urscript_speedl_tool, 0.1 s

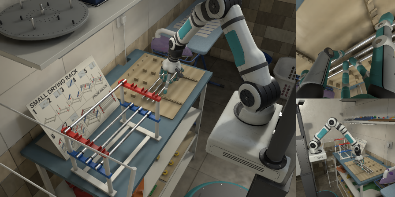R 108 1014 1289, -15 99 8, -86 -16 48, 20, tips 0 -18 146, 109 -35 133, 11 14 146, -10 15 146, -112 -36 129. Base. Camera 1921, 0 67 75, 100 0 0

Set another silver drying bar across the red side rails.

speedl(in_tool([0.009, -0.013, 0.053, 0.00, 0.00, 0.00]), a=5)
rq_move(223)
set_thumb([0.000, 0.000, 0.000])
set_index([0.000, 0.000, 0.000])
set_middle([0.000, 0.000, 0.000])
set_ring([0.000, 0.000, 0.000])
set_little([0.000, 0.000, 0.000])
set_base([0.000, 0.000, 0.00])
